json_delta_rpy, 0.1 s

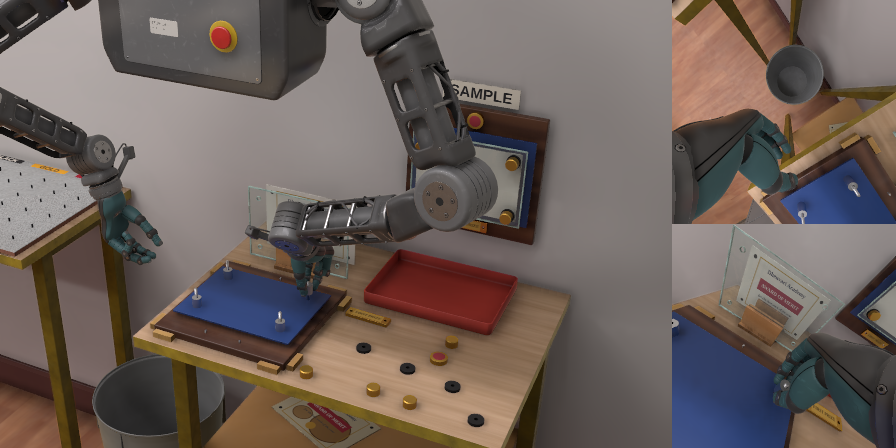R 147 -82 59, 3 5 -100, 100 -1 2, 10, tips 15 33 124, 24 56 125, 6 60 125, -10 43 55. L 90 240 94, -1 -86 -50, 1 -50 86, 30, tips 15 -24 125, 24 -69 125, 6 -70 126, -10 -40 66. Base. Camera -1231 -764 1025, 80 36 -47, 42 -91 1

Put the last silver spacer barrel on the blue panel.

{"right": {"position": {"x": 0.1, "y": 0.2, "z": -3.5}, "grip": 0.00}, "left": {"grip": 0.31}}
